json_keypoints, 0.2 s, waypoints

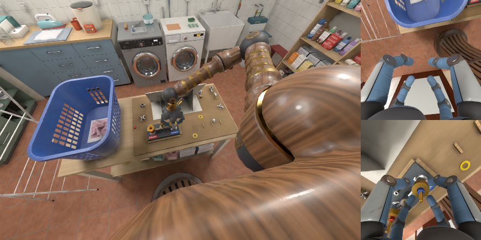R 500 -188 910, 0 0 -100, -94 33 0, 55, tips 0 -38 179, 37 0 179, 0 37 179, -37 0 179. L 385 480 1306, 0 0 -100, 34 -94 0, 60, tips 0 40 178, 40 0 178, 0 -40 179, -40 0 178. Base. Head -28 58. Camera 95 -31 1649, 46 -25 -85, -47 -88 0
{"right": {"points": [499.5, -187.9, 1030.5, 535.1, -200.7, 910.5, 464.0, -175.8, 910.4], "thumb": [0.0, -37.8, 179.5], "index": [37.3, -0.2, 179.1], "middle": [0.0, 37.1, 179.0], "ring": [-36.8, -0.1, 179.2]}, "left": {"points": [385.5, 479.9, 1426.4, 399.0, 442.0, 1306.5, 371.9, 517.1, 1306.2], "thumb": [0.0, 39.9, 178.5], "index": [39.7, 0.0, 178.4], "middle": [0.0, -39.5, 178.6], "ring": [-39.7, 0.0, 178.4]}, "base": [0.0, 0.0, 0.000], "head": [-0.489, 1.016]}

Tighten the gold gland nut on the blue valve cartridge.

{"right": {"points": [500.0, -188.0, 1030.4, 537.5, -185.2, 910.5, 462.8, -191.7, 910.4], "thumb": [0.0, -37.2, 179.5], "index": [37.7, -0.3, 179.2], "middle": [0.3, 36.5, 178.7], "ring": [-37.0, -0.1, 179.2]}, "left": {"points": [385.7, 479.9, 1426.3, 399.1, 441.8, 1306.4, 372.0, 517.0, 1306.2], "thumb": [0.0, 40.1, 178.5], "index": [40.1, 0.0, 178.5], "middle": [0.0, -40.1, 178.4], "ring": [-40.1, 0.0, 178.5]}, "base": [-0.1, -0.1, 0.000]}
